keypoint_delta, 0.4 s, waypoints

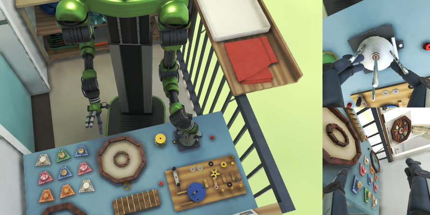R -304 1521 634, 6 14 -99, -26 -95 -16, 126, tips 0 -75 146, 12 74 147, -12 74 147. L 201 1617 633, 0 100 1, 99 0 -17, 55, tips 0 39 136, 12 -33 136, -12 -33 136. Base. Camera 1674, 3 89 45, 100 -3 0

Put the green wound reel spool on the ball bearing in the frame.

R500501500501498498500498500t500500500i500500500m500500500 L440430499511500500489500504t500503505i500492506m500492506 B500500500
